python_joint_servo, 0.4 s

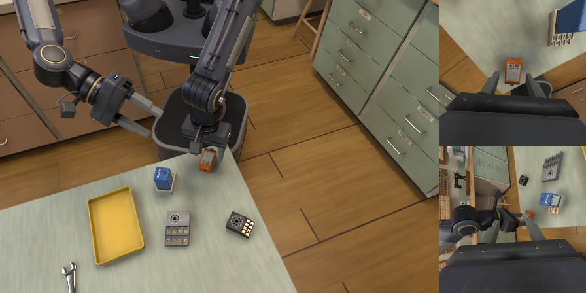R joints 2 60 27 69 21 46 -20, 595 98 190, 4 85 -52, 31 -50 -81, 58. L joints 3 50 3 83 -29 51 15, 552 215 43, 0 0 -100, -5 -100 0, 58. Torso joints 433. Camera 951 354 669, -56 -15 -82, -25 97 -1
right.servo_j([0.026, 1.043, 0.466, 1.198, 0.358, 0.801, -0.352])
right.gripper.move(0.058)
left.servo_j([0.051, 0.869, 0.046, 1.442, -0.510, 0.885, 0.263])
left.gripper.move(0.058)
torso.move(0.433)

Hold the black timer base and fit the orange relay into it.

left.servo_j([0.058, 0.913, 0.034, 1.443, -0.520, 0.838, 0.270])
